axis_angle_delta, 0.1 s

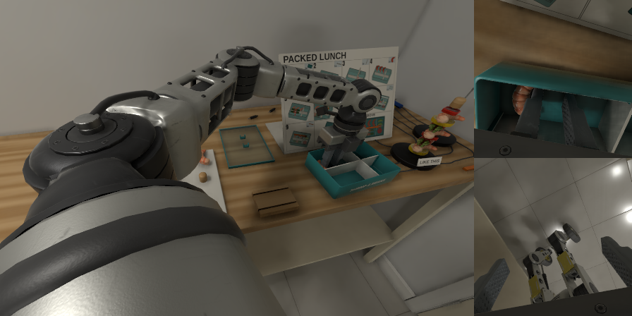R 329 -279 268, 0 0 -100, -50 -87 0, 110. L 533 281 20, 0 0 -100, 96 -27 0, 24. Base. Head 59 43. Camera 83 72 415, 38 63 -68, 86 -51 0

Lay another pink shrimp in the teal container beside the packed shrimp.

right position: 0.0 0.0 0.0
left position: -0.5 0.1 -0.1; rotation: 0.22 -0.95 0.20 0.1
base: 0.0 0.0 0.0
